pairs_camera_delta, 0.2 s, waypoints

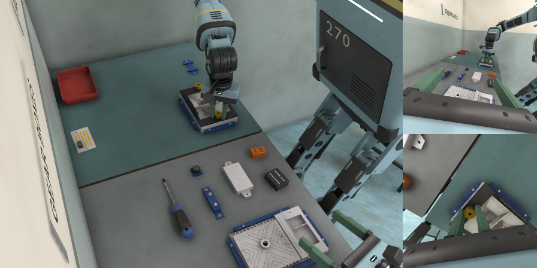R 54 -64 1197, -2 69 72, -97 -19 15, 25. L 251 198 771, -65 -51 57, 76 -34 56, 110. Base. Camera 873, 2 -69 -72

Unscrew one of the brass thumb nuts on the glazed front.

R: position x=+1 y=+1 z=-1 rotation rx=-0.3 ry=+10.7 rz=+11.2 grip=+10 | L: position x=+0 y=+0 z=+0 rotation rx=+0.1 ry=+0.1 rz=-0.1 | base forward=+0 left=+0 turn_left=+0.0
